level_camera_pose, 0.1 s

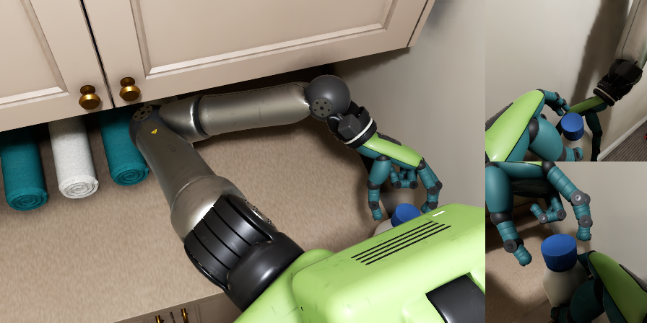R 284 859 326, -59 78 18, 51 20 83, 62, tips 15 11 124, 21 88 125, 4 89 125, -13 87 122, -27 86 109. L 285 766 358, 15 71 -69, -99 16 -5, 64, tips 15 -7 125, 24 -87 125, 6 -86 125, -10 -41 66, -22 -39 59. Camera 1894, 3 86 50, 100 -3 0
R571715331441578518551520583062t500500500i500500500m500500500r500500500l500500500 L571691339515571431401516495064t500500500i500500500m500500500r500500500l500500500

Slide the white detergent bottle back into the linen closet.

R571715331441578518551520583048t504544487i499477497m502486498r502493500 L571692339514563423401508488064m499500500
